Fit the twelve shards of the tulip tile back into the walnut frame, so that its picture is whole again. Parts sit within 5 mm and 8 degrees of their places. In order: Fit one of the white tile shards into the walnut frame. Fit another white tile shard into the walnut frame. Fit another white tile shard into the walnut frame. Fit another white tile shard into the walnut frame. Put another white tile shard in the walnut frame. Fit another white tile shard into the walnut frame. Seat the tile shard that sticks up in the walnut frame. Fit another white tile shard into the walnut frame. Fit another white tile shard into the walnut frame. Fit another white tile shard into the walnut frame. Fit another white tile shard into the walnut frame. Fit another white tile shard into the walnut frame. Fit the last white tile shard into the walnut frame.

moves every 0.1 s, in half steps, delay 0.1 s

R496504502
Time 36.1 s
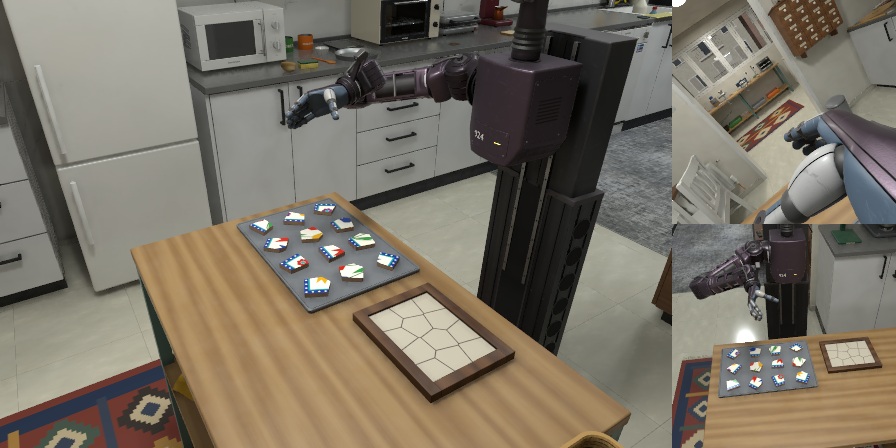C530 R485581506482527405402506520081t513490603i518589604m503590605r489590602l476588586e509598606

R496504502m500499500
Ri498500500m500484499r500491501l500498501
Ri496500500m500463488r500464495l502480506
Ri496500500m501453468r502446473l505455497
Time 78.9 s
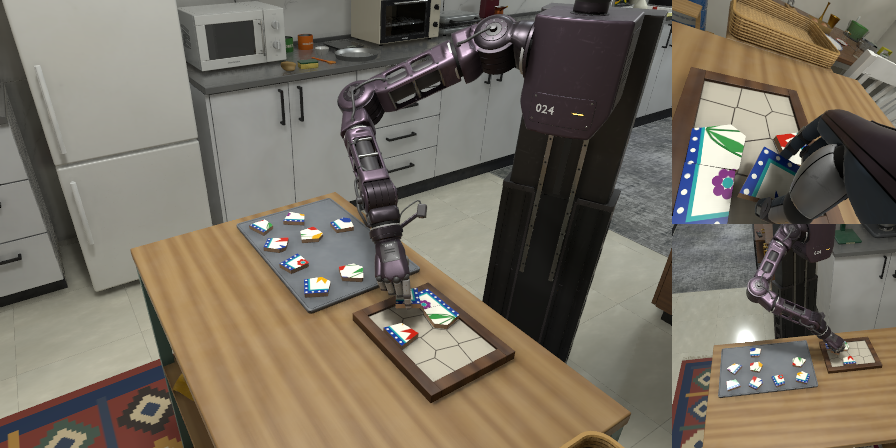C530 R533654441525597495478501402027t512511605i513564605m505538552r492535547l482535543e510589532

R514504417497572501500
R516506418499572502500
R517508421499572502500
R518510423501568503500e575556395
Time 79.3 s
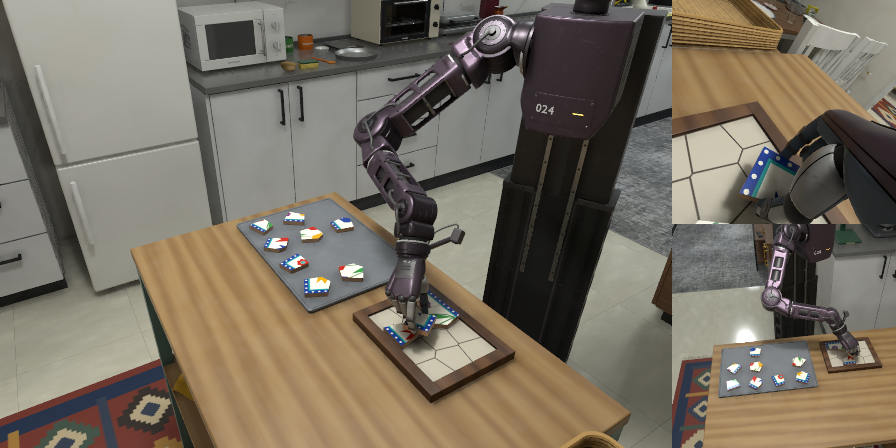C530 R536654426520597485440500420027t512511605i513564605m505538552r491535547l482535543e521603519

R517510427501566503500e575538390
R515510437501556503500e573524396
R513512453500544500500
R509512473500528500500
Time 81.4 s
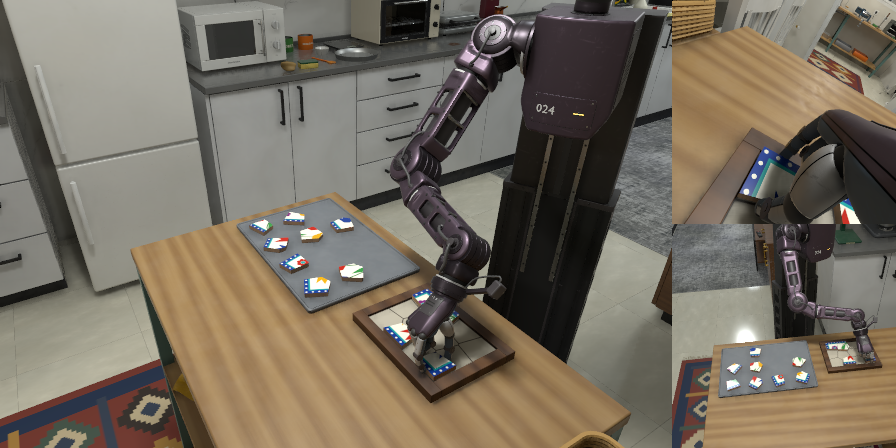C530 R539661411512597478412500453028t512511605i512564605m505538552r491536547l482535542e537611501

R497498501t500497500i501503500r500499500
R499498502t500495500i500505500
R499498502i500504500
R499496502t500499500i500504500m500499503r500500502l500499501
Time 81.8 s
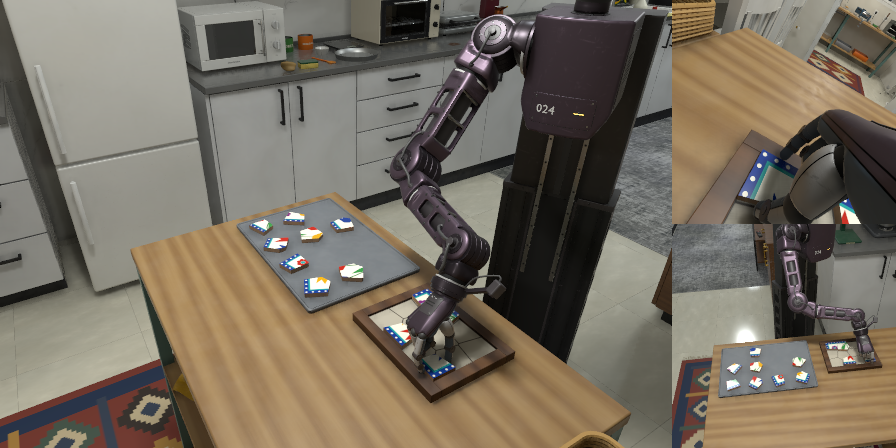C530 R539661411512597478412500453033t512507605i513568605m505538552r491535547l482535542e537611501

R498486504m500499506r500499503l500498504
R498476504t500498500i500504500m500498506r500499506l500499503
R498468504m500500505l501499505
R499468502m500500504
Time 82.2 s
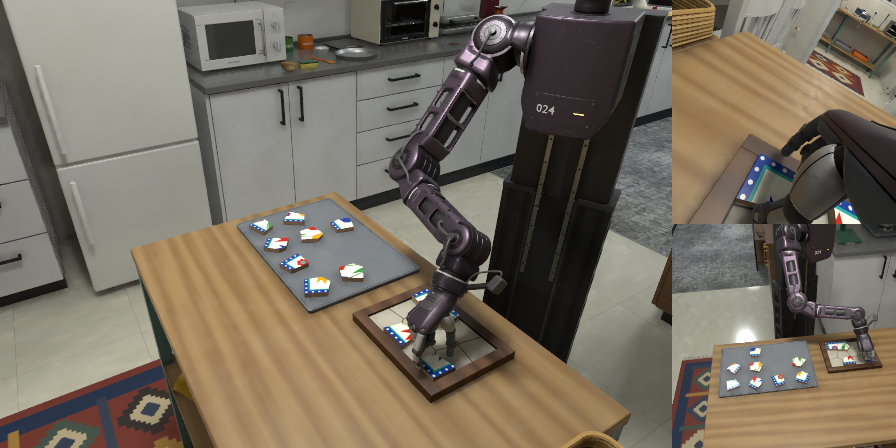C530 R539657411512597478412500453036t512506605i513572605m505536558r492533551l482534546e535610501

R499478502m500501503r500500502l501499503
Rr500500502
Rm500500501l500500501
Rm500500501l500500501
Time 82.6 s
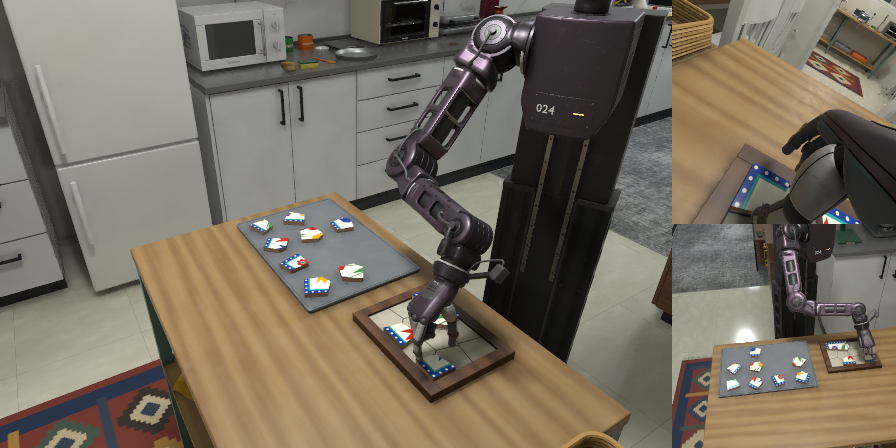C530 R539653411512597478412500453038t512504605i513574605m505537562r492533555l482533549e535609501

Rt500501500
R497502503498502499500
R495500502497504497500
R486496503493510495500
R474492507490516494500e519514497
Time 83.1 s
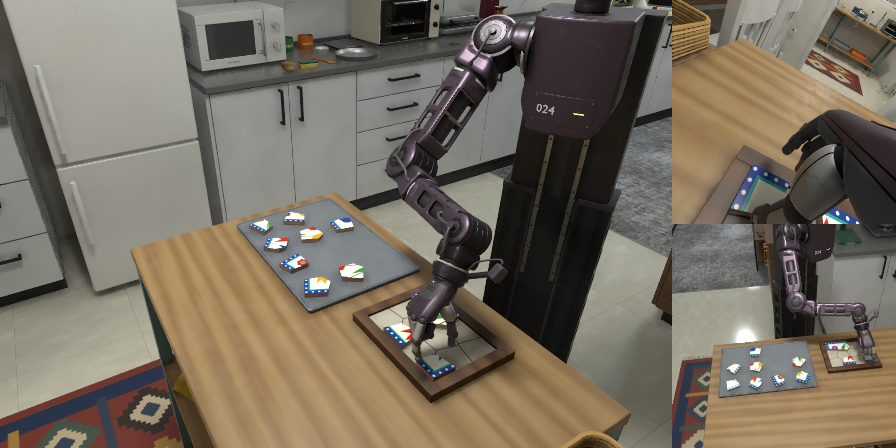C530 R538652411513596475410501455038t512505605i513574605m505537562r492533555l482533550e534609501

R459488511486526492500e526522504
R442486520485534490500e532528511
R424488532483542489500e534530518
R406496550480548490500e536534528
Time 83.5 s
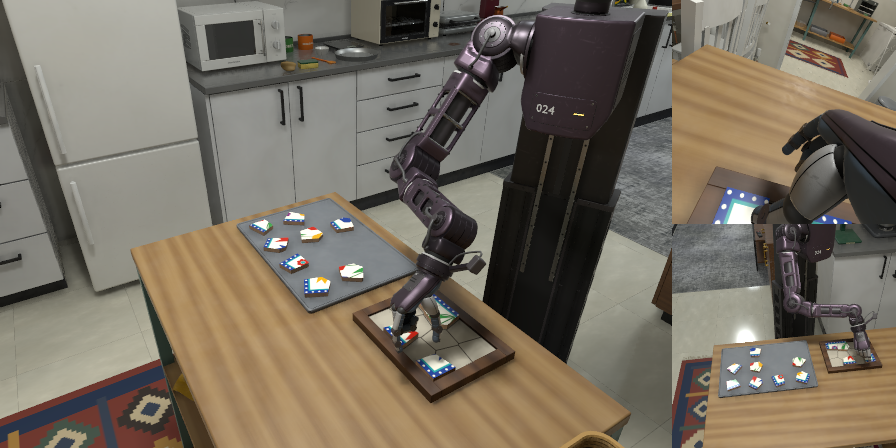C530 R527649414513592463403503476038t512505605i513574605m505537562r492533555l482533550e538614506

R391502572481554492500e540536536
R378510599485560494500e542536539
R372518625489566495500e543534543
R372524649492568499500e544530546
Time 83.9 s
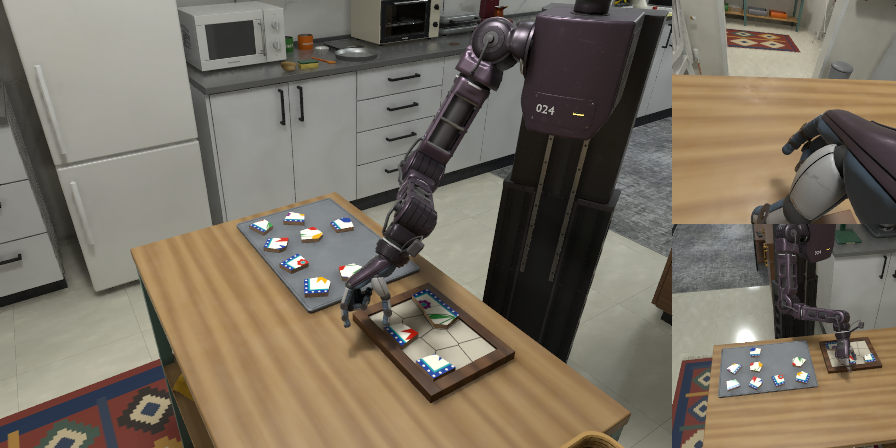C530 R504650431500587450401508515038t512505605i513574605m505537562r492533555l482533550e544621517

R379528669497568503500e545526549
R395528680502564505500e543522548
R412526680504558506500e540520544
R430522672506552507500e535516540
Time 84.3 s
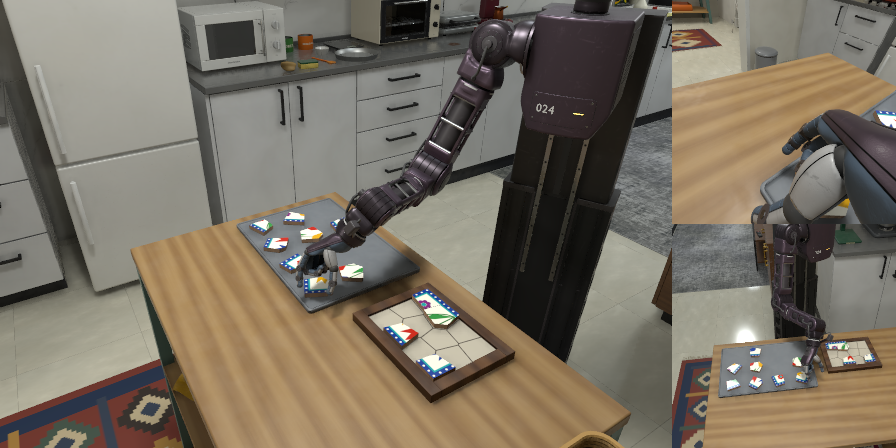C530 R482655466477586454417507555038t512505605i513574605m505537562r492533555l482533550e551625528

R446516653508544507500e531512534
R463510623509536506500e527508524
R476508585507524505500e523506514
R488506545504514502500
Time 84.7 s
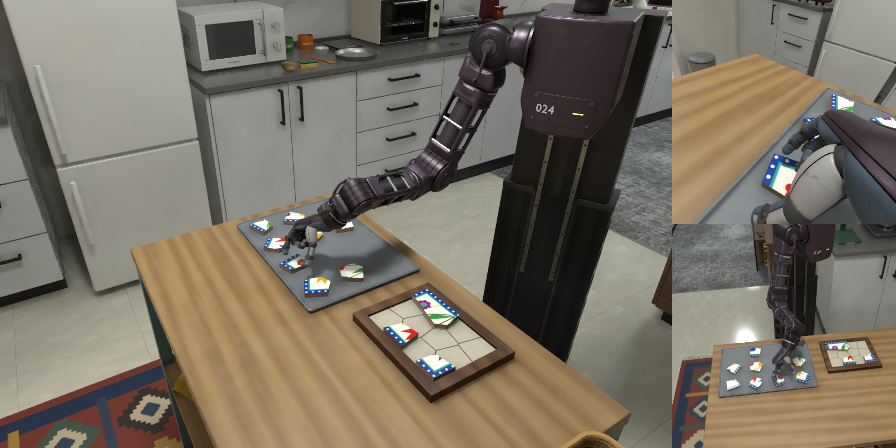C530 R473656492463586466433501574038t512505605i513574605m505537562r492533555l482533550e554626535

R495506517
R497504503
R496504498502500501500
hold
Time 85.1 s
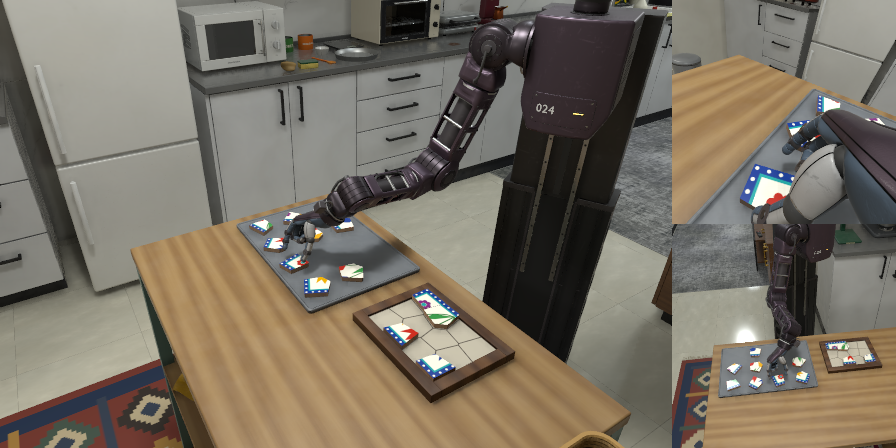C530 R473656494462587468435500576038t512505605i513574605m505537562r492533555l482533550e555626536

hold
R498520499e520508489
R498540499500498500500e523510486
R496544498
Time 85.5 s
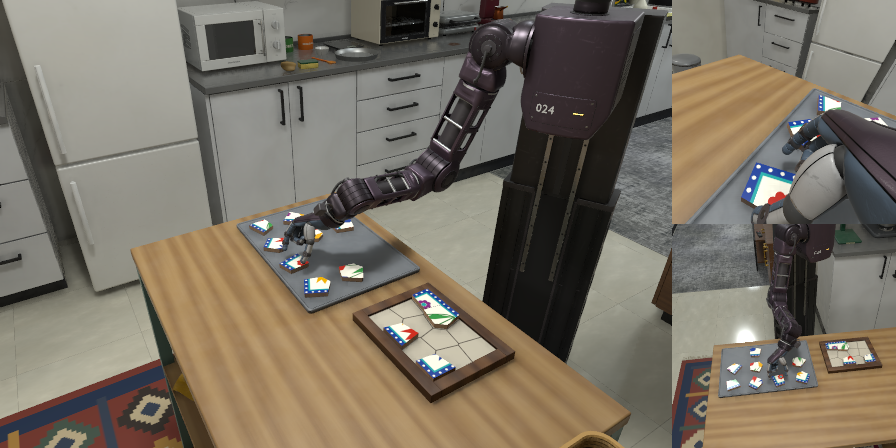C530 R473661494462587468435500576038t512505605i513574605m505537562r492533555l482533550e556627534

R496532500t500502500i500496500
R497518501t500511500i500488500
Ri500488500
Rt500510500i500488500
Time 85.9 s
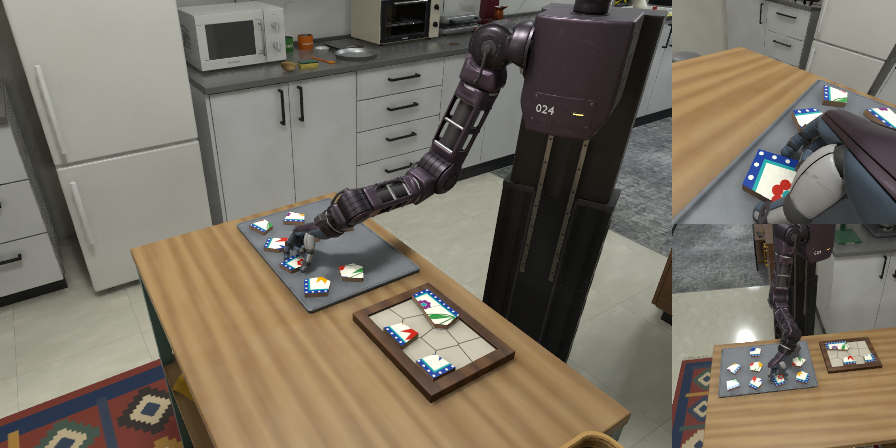C530 R472664494462587467435500576027t512512605i513565606m505537562r492533555l482533550e556627534

Rt500499500i500498500
Rt501504499i501494499m500500499r500500499l500500499
R498504499t501509499i501491498m500500497r500500497l500500498
R498490499l501500498
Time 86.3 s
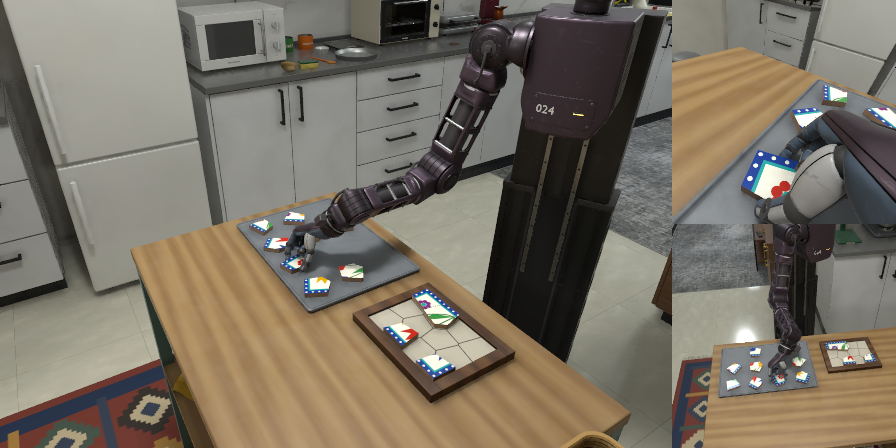C530 R473664494462587468435500576027t512511605i513563605m505537561r492533553l482533549e556627534

R499472497500496500500t501512499i501490499m500500497l501500498
R507466483499482502500m500500497r500500498l501501498
R518472466500464500500r500500498
R530482447500446500500i501489498m500500497r500500498l500500498
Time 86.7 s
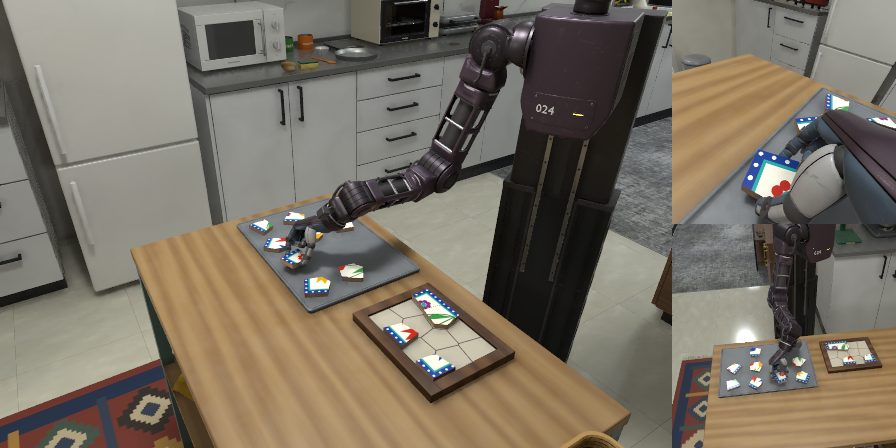C530 R475657490466587463426499567026t513512605i513564606m505537558r492534551l483533546e556627536

R536490437500436500500e500494543
R542496433500434500500m500500497r500500498l500500498e491490544
R548498431498432499500
R550498430498430499500
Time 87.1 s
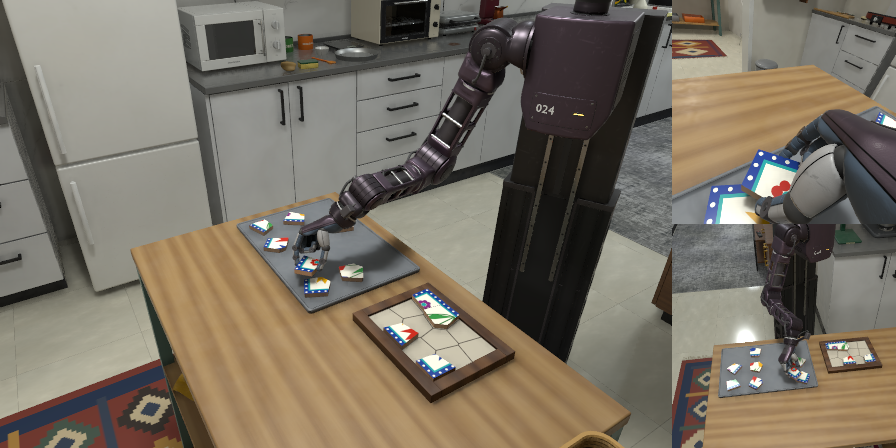C530 R484655476485587452404499529026t513512605i513564606m505537554r492533549l482533544e554625545

R554498427498430499500t500510498m500501498r500501499l500501499
R556498426501430498500
R560498427501430498500
R564500427500430500500
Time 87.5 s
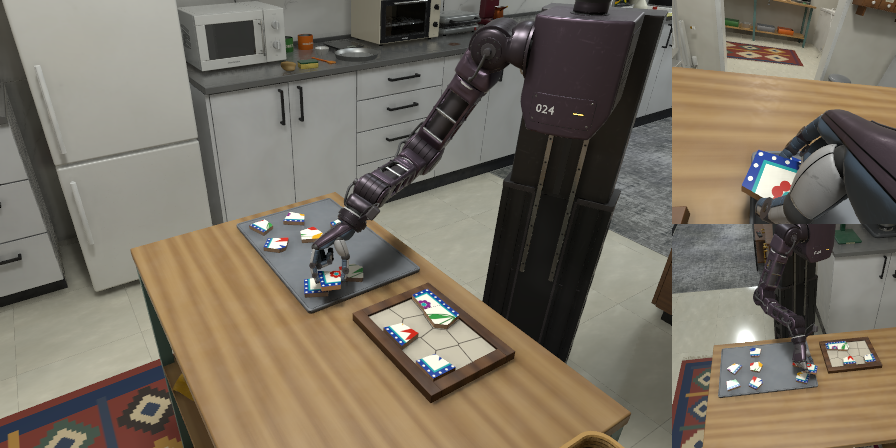C530 R496654462509587451402500482027t512511604i513563605m505538553r492534548l482534544e545620549

R568500428498430499500t501511499r500501499l500501499
R570500429499430497500
R573500432499430497500
R576502436500432500500
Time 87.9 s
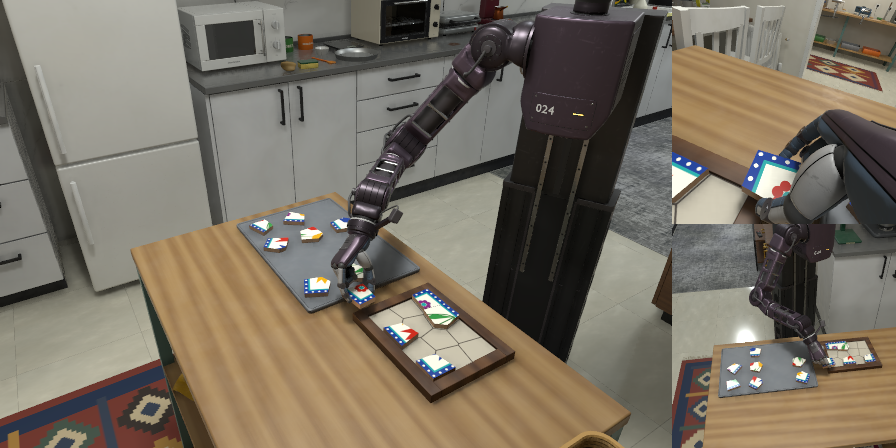C530 R514654446533587462425500434027t512511604i513563605m505538553r492535547l482535543e534614546

R579504439500432500500r499501499
R580504442501430498500
R582504443499430497500
R582504447498430499500
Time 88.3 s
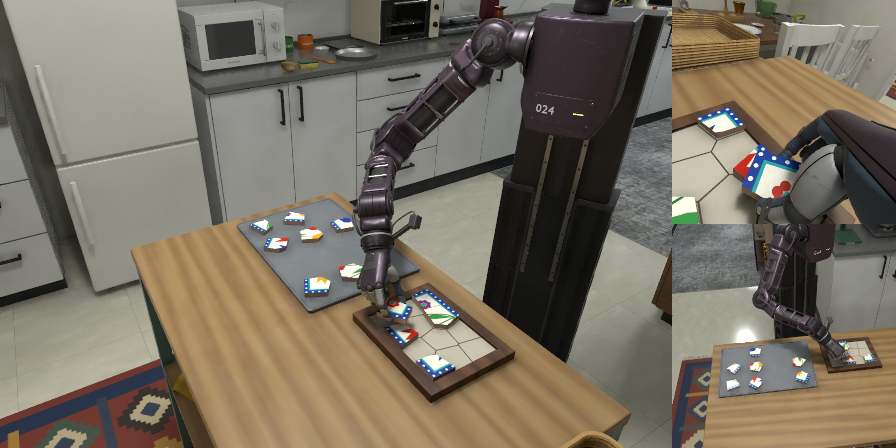C530 R529654436545587479457500410027t512511604i513563605m505538553r491536547l482535543e527610534

R585504450500430500500
R585504455500430500500
R586506459500432500500
R579506465500436500500
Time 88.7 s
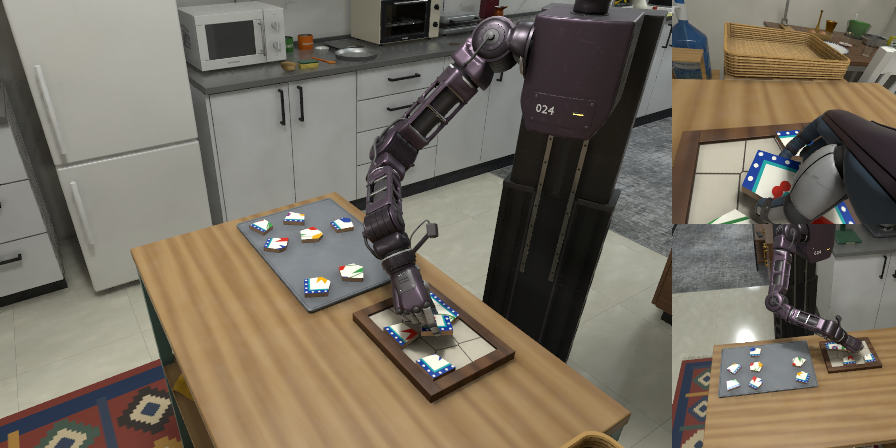C530 R546655428550587502503500400027t512511604i513563605m505538553r491536547l482535543e528610517

R572506471500438500500
R558508478500450500500
R543510485500464500500
R524508495500480500500
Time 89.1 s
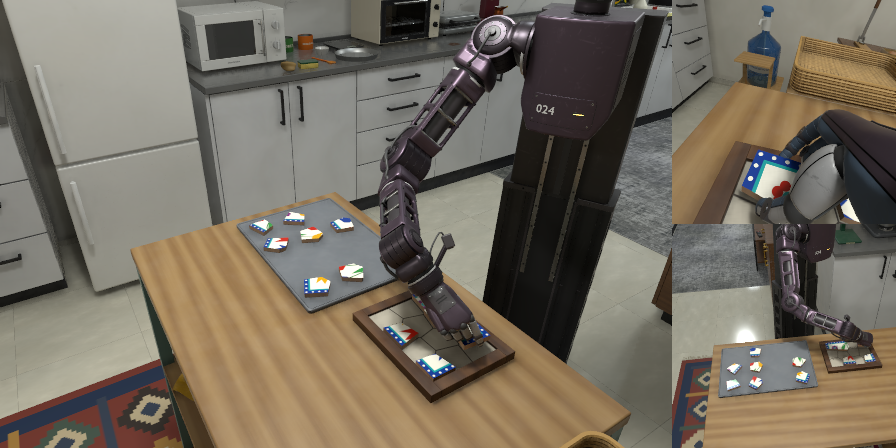C530 R559657423546587519538500407027t512511604i513563605m505538553r491536547l482535543e533608502

hold
hold
hold
hold
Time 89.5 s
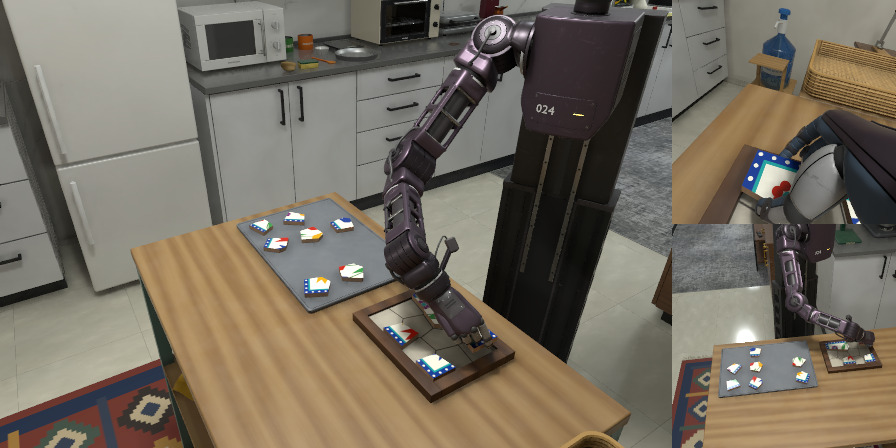C530 R560657423545587521541500409027t512511604i513563605m505538553r491536547l482535543e533608501

R499516502
R500526504497502501500
R502526505
R500518504
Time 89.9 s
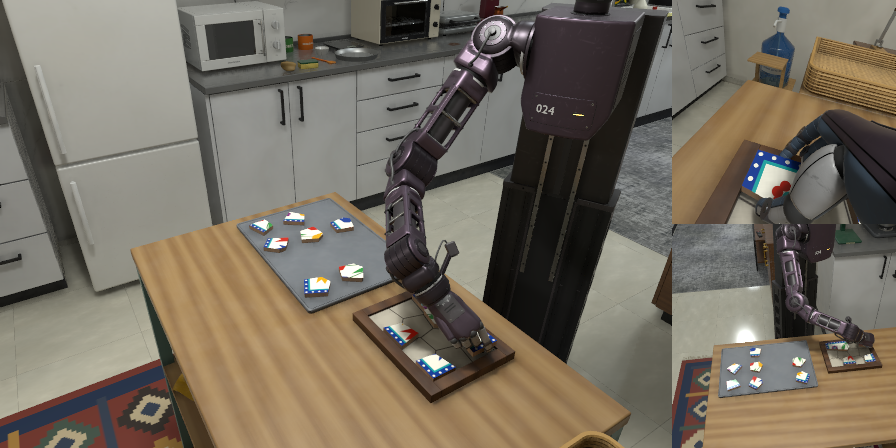C530 R560660423545587520541500409027t512511604i513563605m505538553r491536547l482535543e535609501

hold
hold
hold
R567504538499500502500
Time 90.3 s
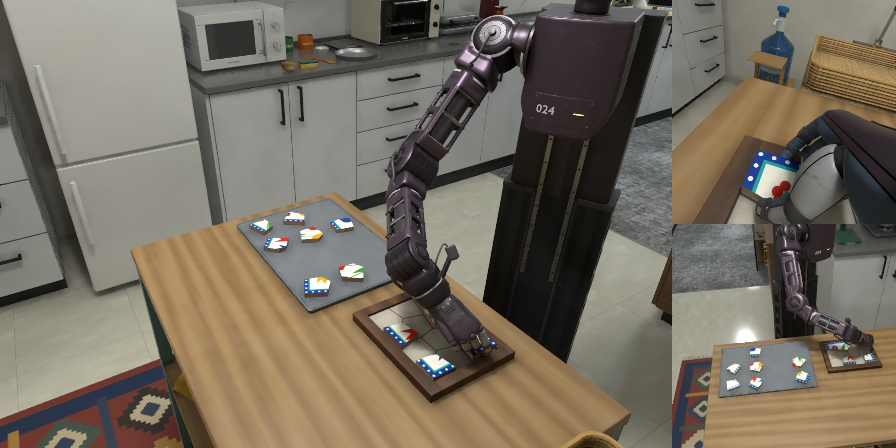C530 R561661423545587519540500409027t512511604i513563605m505538553r491536547l482535543e535610501

R628504572t501509500i500492499
R620502571t501503500i500498500
R565506542t506497501i500503501
R515504510t503495500i500504500
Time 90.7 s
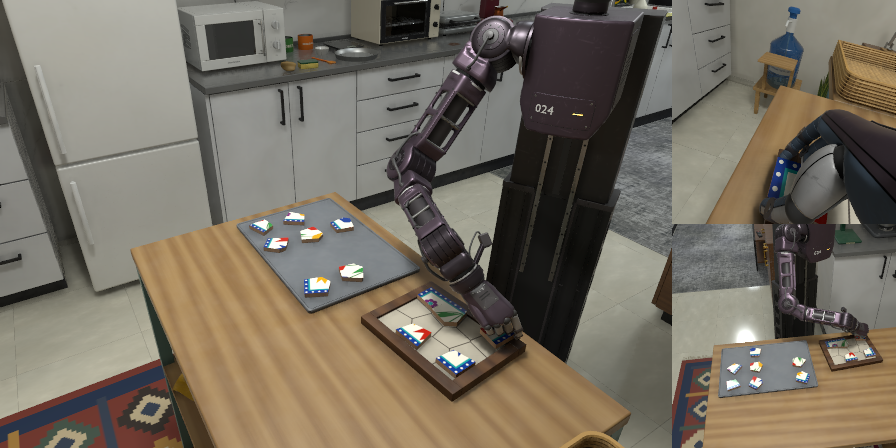C530 R579661433544588519541500409026t511512604i512563606m505538553r491536547l482535543e537615512

R497500501t501493500i501506500
R496498500t500495500i500507500m500499504r500500501l500499501
R497496503t500498500i500505500m500498506r500498505l501498504
R497482503m500499507r500499504l500499503
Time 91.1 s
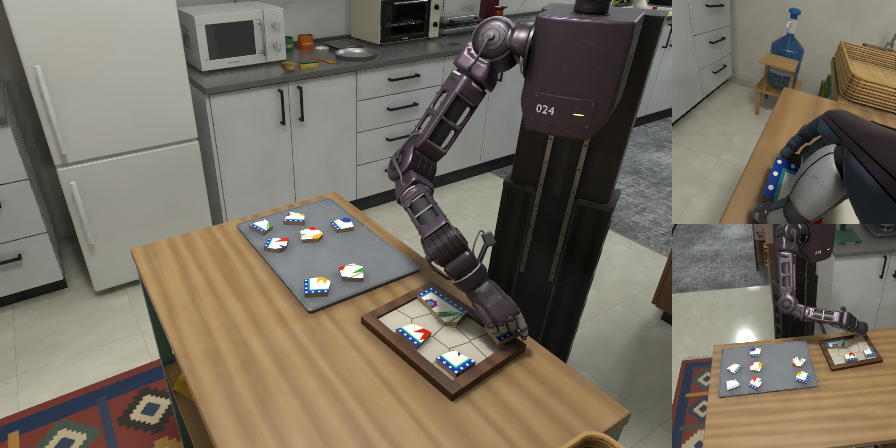C530 R579660433544588519540500409034t512507604i513570606m505537556r491535548l482534544e536615512

R490468503t501496500i500506500m500500505r501498504l501499505
R458468502499504502500t501493500i500508500m500501504r501498503
R422478505499508502500l501499503
R392490510499512502500t500496500r500500502
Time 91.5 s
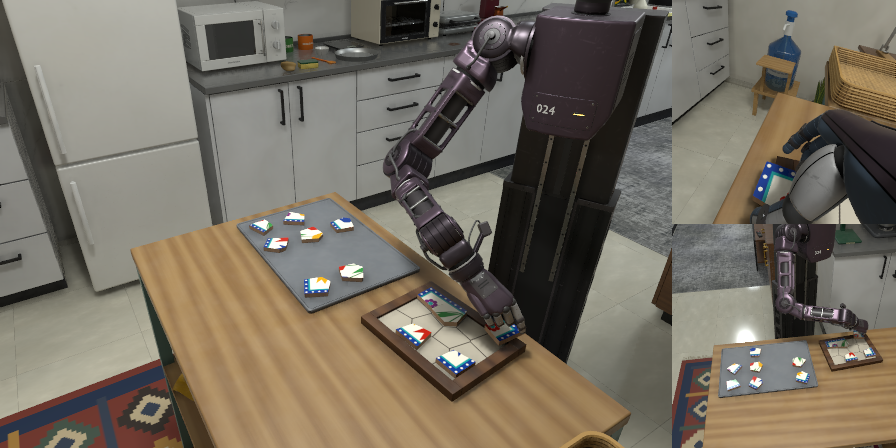C530 R572654434544588518538500408043t513501604i513578606m505537562r492533553l482533549e532613514

R377496515499514502500m500500501l500500501
R372498522498514504500l500500501
R374500529498512504500r500501501
R375502536500512504500
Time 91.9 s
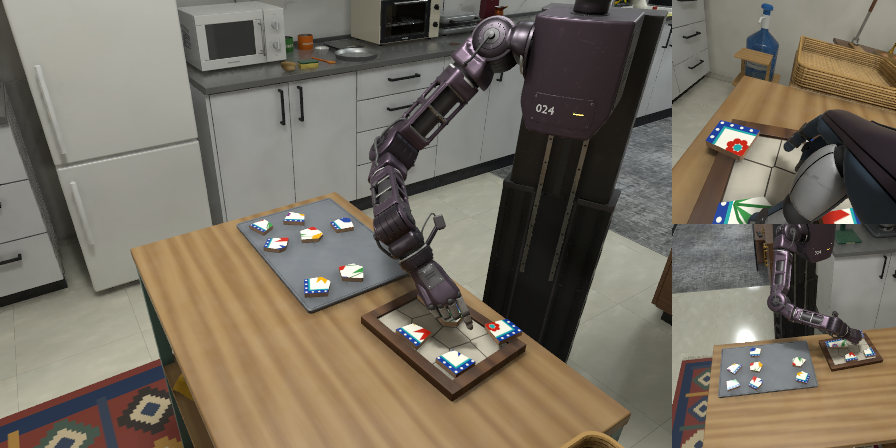C530 R547653437543589513529499404046t513500604i513579606m505537562r492533554l482533550e525608520

R378504541500514504500e472472521
R379504548498514504500e473474524
R381506553499514502500e477476525
R385508559501512503500
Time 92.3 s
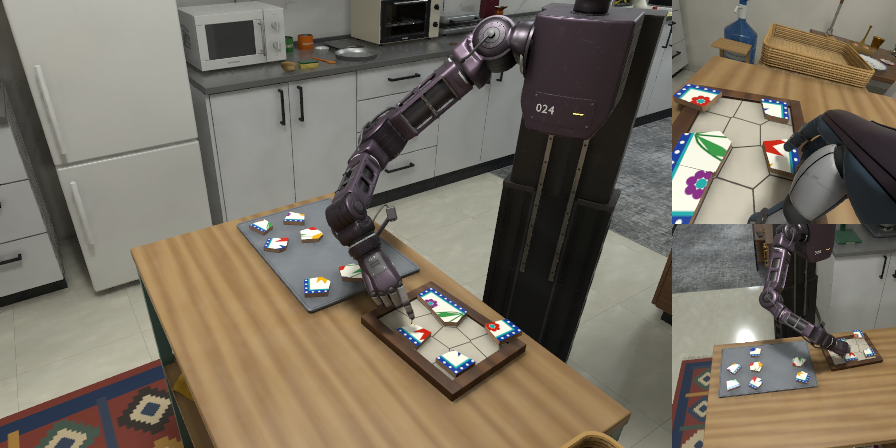C530 R523654446543590508520499402046t513500604i513579606m505537562r492534555l482533550e520603526

R384508563500514504500
R387510566500514504500
R392512570500514504500
R396512570500514504500
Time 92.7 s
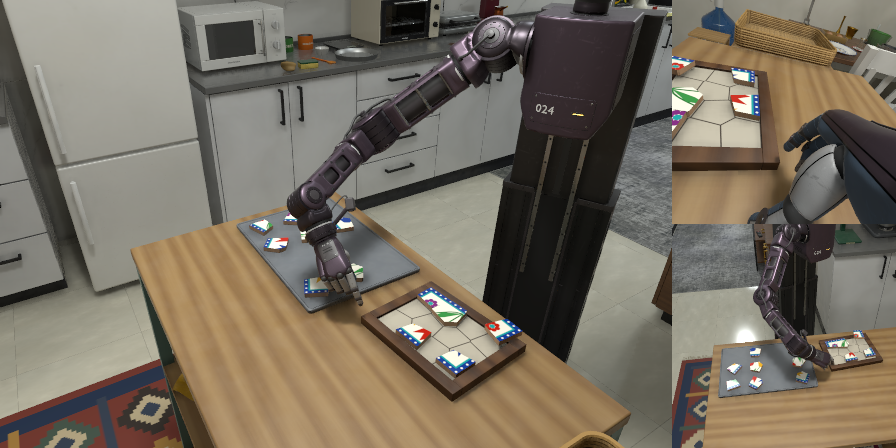C530 R499655461541591504509500400046t513500604i513579606m505537562r492534555l482533550e516599530

R404514567500514504500
R422518555500512504500
R443520539501508503500
R468518521501504503500
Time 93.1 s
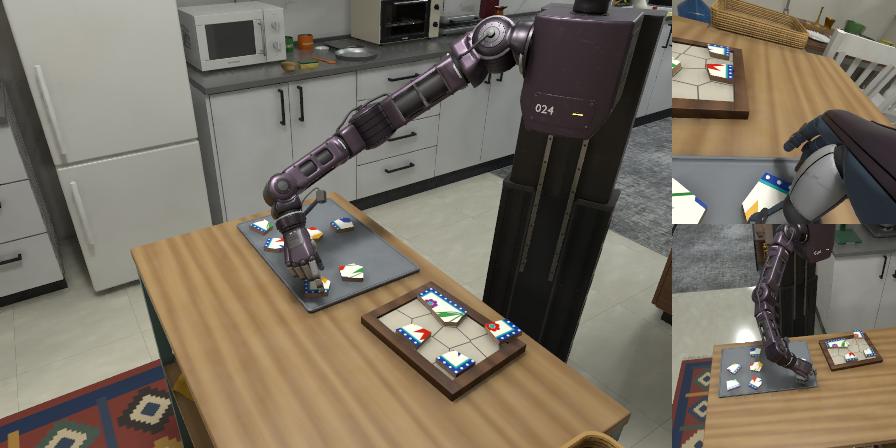C530 R486657470539592500502499400046t513500604i513579606m505537562r492534555l482533550e515596529

hold
hold
hold
R491522501
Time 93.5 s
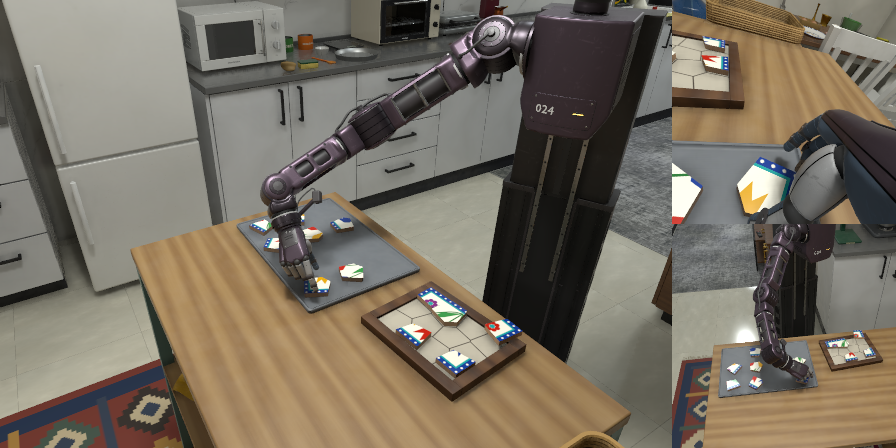C530 R485658471538592500502500400046t513500604i513579606m505537562r492534555l482533550e515596528

R489536500503500499500
R490538498
R490528498t500506500i500496500
R489518500t500512500i500490500
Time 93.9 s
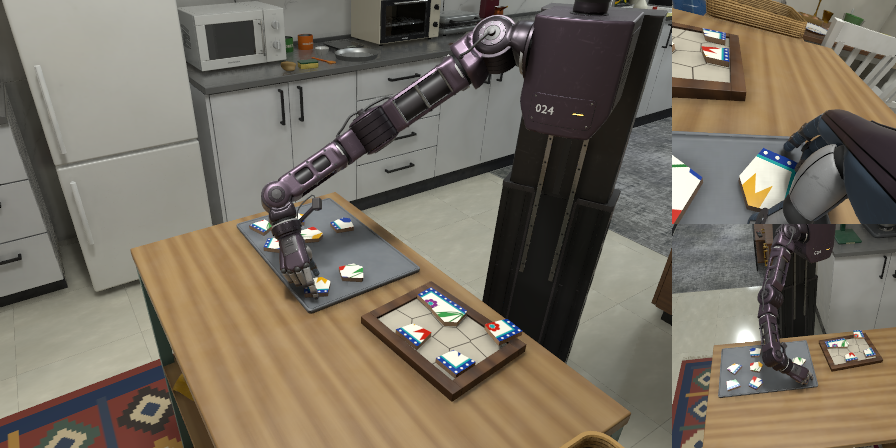C530 R485663471539592501502501400044t513501604i513578606m505537562r492534555l482533550e516597522

Rt500512500i500490500
Rt500506500i500490499
Rt500499500i500500499
Rt501504500i501496500m500500499r500500499l500500499
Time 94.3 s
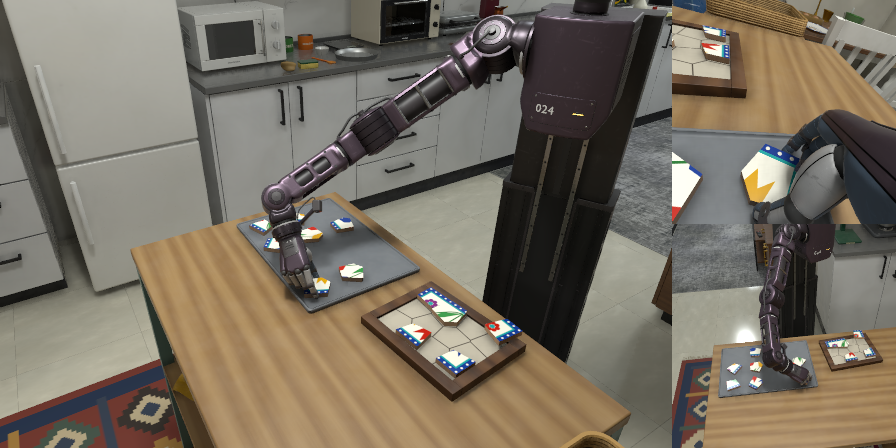C530 R485663471539592501502501400035t513506605i512571605m505537562r492534555l482533550e516597521

R489506500t501510500i501493500m500500497r500500497l500500498
R489492500l501500498
R494476498500504500500t500511499i501490499m500500497l501500498
R512468486500516500500m500500497r500500498l501500498
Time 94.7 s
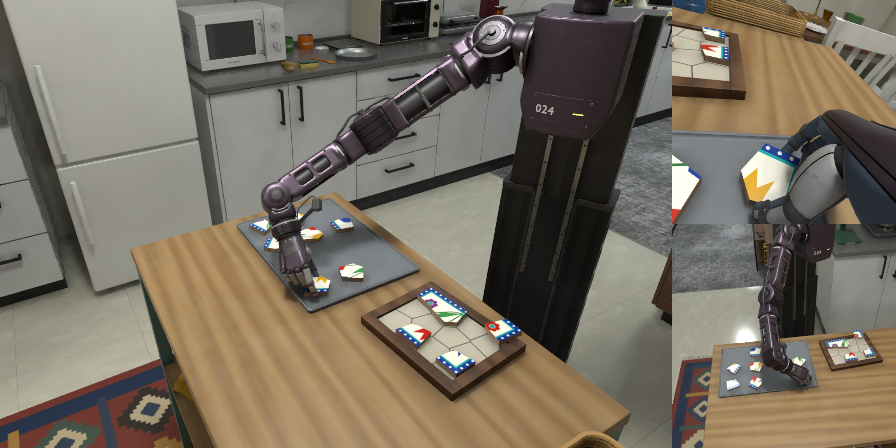C530 R485661470539592501501501400033t513508605i513571605m505537559r492534552l483533548e515597525

R534466470498532499500r499500498l500500498e505502604
R557474456498546499500i500490500m500500497r499500498l500500498e507498600
R571484447498554499500
R579492444498558499500m500500498r500501498l500500498
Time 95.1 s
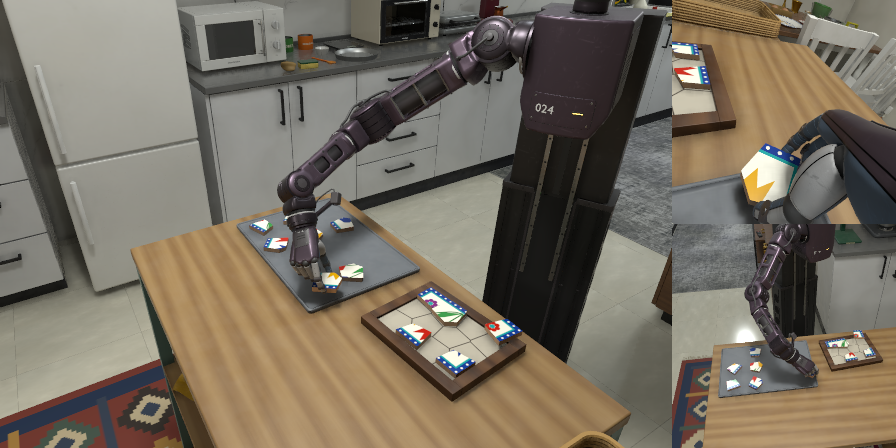C530 R495655463537593492473502404033t513509604i513571605m505537556r491534550l482533546e517597543

R582494441496558498500m500500498e524522527
R586498442496558498500e547556506
R585502444496558498500e571584486
R578506452497558501500m500501498r500501499l500501499
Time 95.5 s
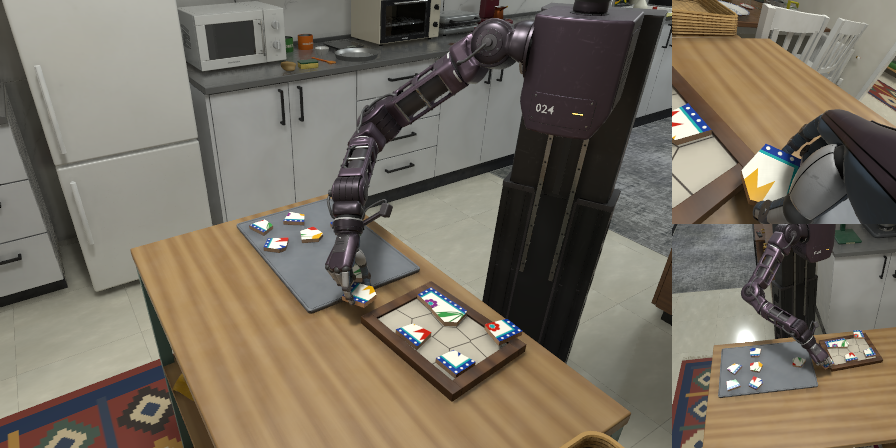C530 R513655450531592477439501421033t513509604i512571605m505537554r492534549l482533544e524605546

R569508459497554501500
R553512470499542502500
R541514480500530500500
R521512491500516500500r500501499l500501499
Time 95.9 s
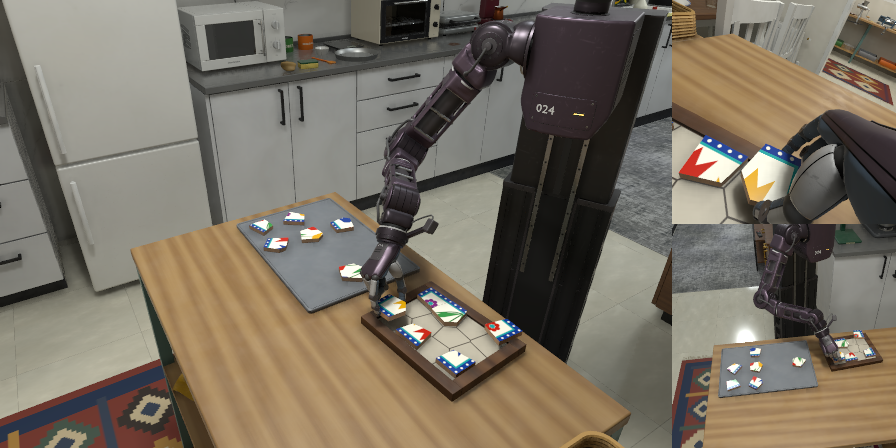C530 R525656443522592468417500444033t513509604i512571605m505538552r492535548l482534543e539619541

hold
hold
R497504501500500500500
hold
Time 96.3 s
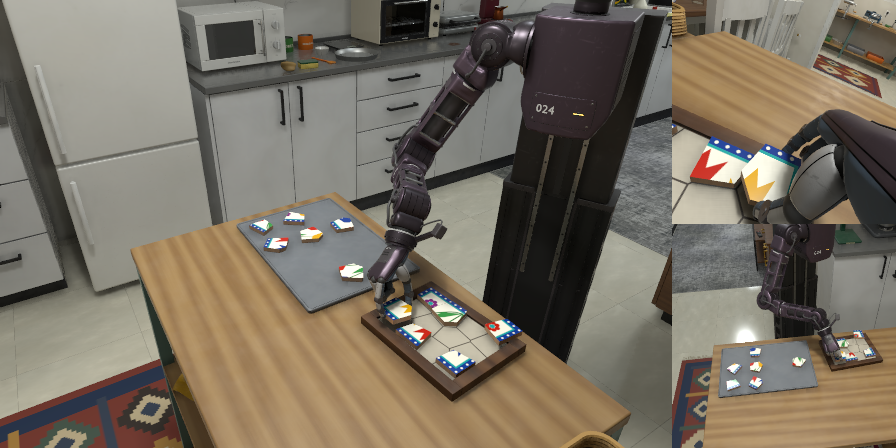C530 R525657443521592467416500445033t513509604i512571605m505538552r492536547l482535543e541620540

hold
R503506503501498498500
R506512507501496498500
R504514506
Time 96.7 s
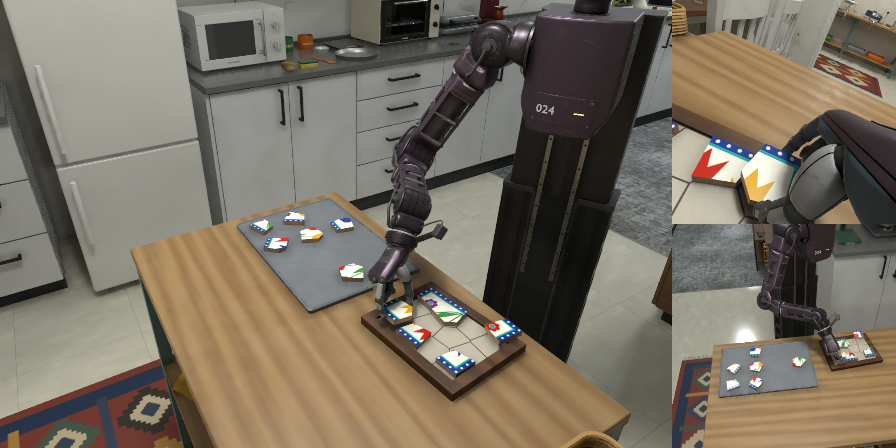C530 R526657443522592468417500445033t513509604i512571605m505538552r492536547l482535543e541620540

R500512504
R499516502
R499522502
R497518501
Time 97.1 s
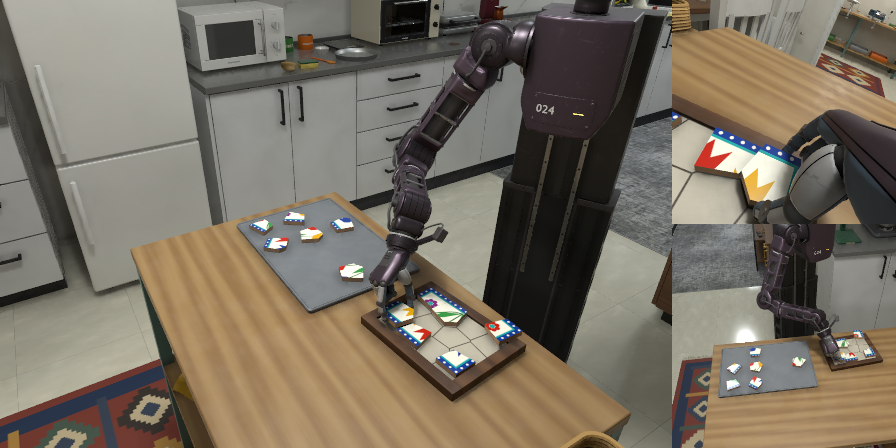C530 R527661444522592468417500444033t513509604i512571605m505538552r492536547l482535543e542620540

hold
hold
hold
R496502500499500497500
R494502500t500507500i501492500
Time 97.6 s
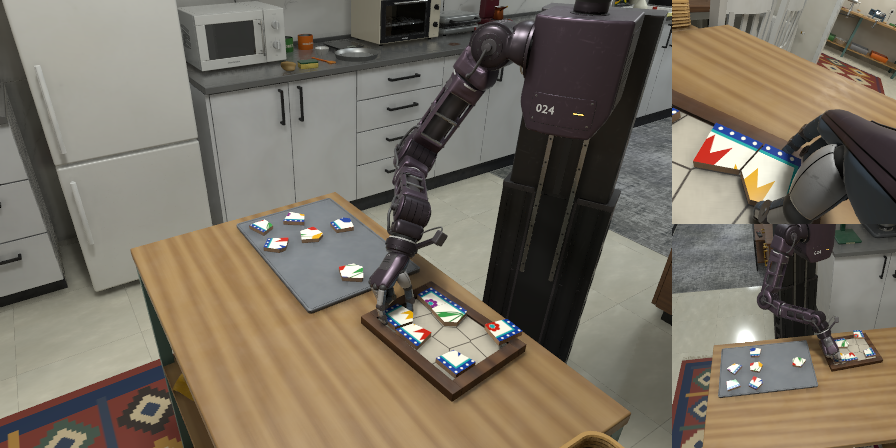C530 R526661444523592468417501444033t513509604i512571605m505538552r492536547l482535543e542620540

R494502500t500502500i500497500
R496500500500498500500t500499500i500501500
Rt500497500i500503500
Rt500496500i500505500
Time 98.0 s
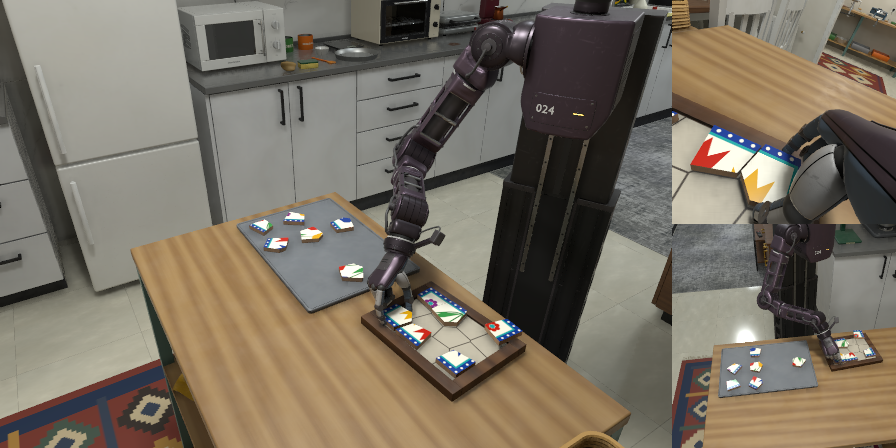C530 R526661443523592468417501444036t512507604i512573606m505538552r492536547l482535543e542620540

hold
Rt500497500i500502500m500499504r500499504l500499503
Rm500498506r500499503
Rm500499506r500498506l501499505
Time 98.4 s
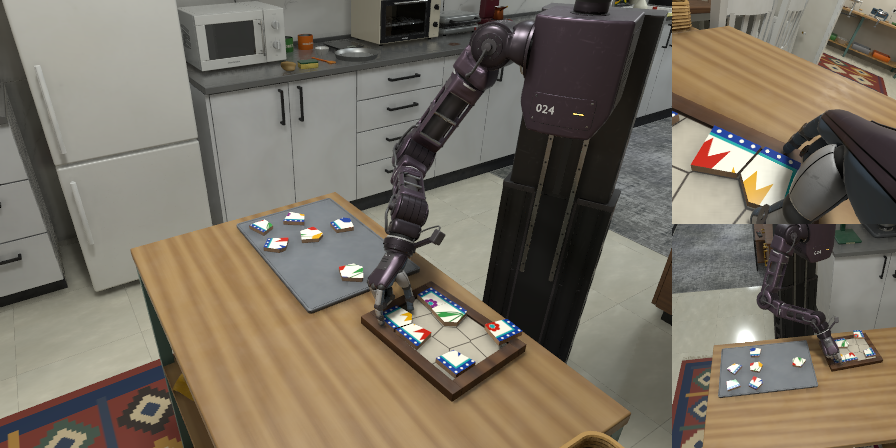C530 R526660443523592468417501444041t512503605i512576606m505537556r492535550l481534545e542620540

Rm500500505r500500503l501499503
R497502501m500500504r500501503l500500501
R497500501m500500503r500500502l500500501
R497496501l500500501
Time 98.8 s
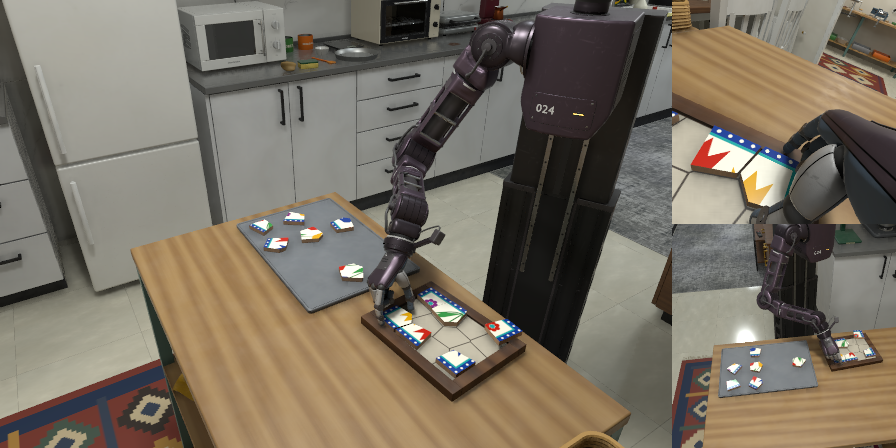C530 R526660443523592468417501443041t513502605i512576606m505536562r492535554l482533548e541620540

R500484500l501499502
R504474495498498499500t500504500i500496500r500499502l500500502
R520474478496488498500
R537480457493478495500t500504500l500500501
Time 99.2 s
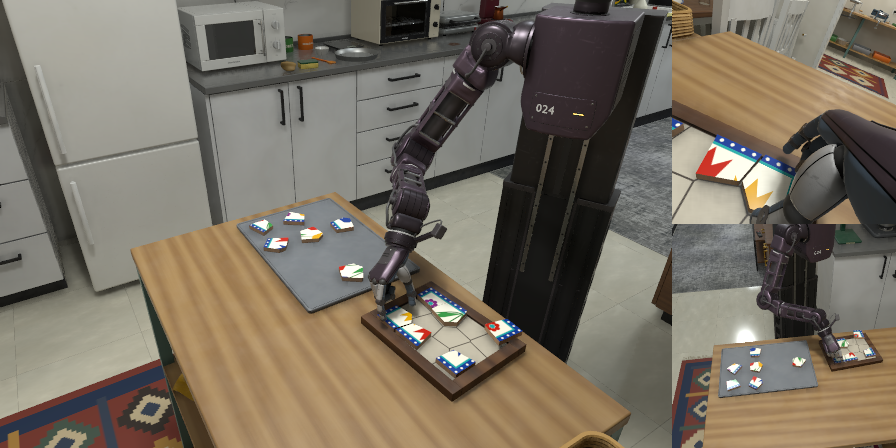C530 R529655440525591467420501439037t512505605i512573606m505536562r492534556l482533550e540619539

R552492441491472494500t500504500i500496500
R557504439491472494500i500496500
R547514452493476495500t500503500i500496500
R534516469495482496500t500503500i500496500
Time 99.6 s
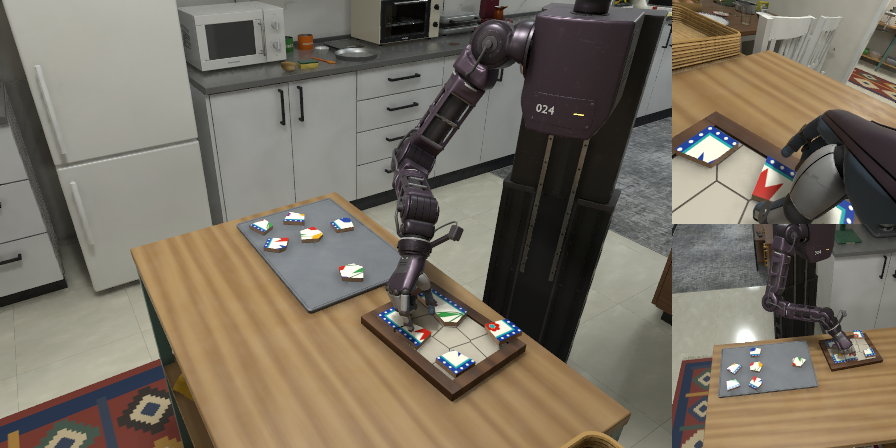C530 R539655429534589468432500426031t512509605i512568606m505536562r492534556l482533550e540620531

R517512485497490497500t500504500i500495500
Rt500504500i500495500
Rt500504500i500495500
Rt500504500i500494500
